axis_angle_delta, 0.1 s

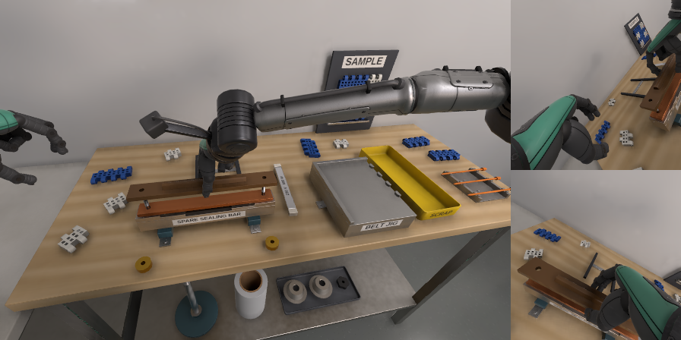R 517 3 971, -1 21 -98, 100 -1 -1, 34, tips 15 22 124, 23 71 125, 7 71 125, -10 42 56, -22 41 51. L 533 272 1047, 30 -18 -94, -81 47 -35, 50, tips 15 -14 124, 24 -79 125, 6 -80 126, -10 -40 66, -21 -39 59. Base. Head -12 31. Camera 147 -18 1299, 76 -17 -63, -20 -98 3

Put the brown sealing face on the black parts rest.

right position: 0.9 -0.1 0.2; gripper: 1.9; thumb: 0.4 3.5 -1.3; index: -0.2 -1.9 -0.5; middle: -0.1 -1.9 -0.7; ring: 0.0 0.0 0.0; little: 0.1 -0.1 0.0
left position: 0.0 0.0 0.0; gripper: 5.0; thumb: 0.0 0.0 0.0; index: 0.0 0.0 0.0; middle: 0.0 0.0 0.0; ring: 0.0 0.0 0.0; little: 0.0 0.0 0.0
base: 0.0 0.0 0.0
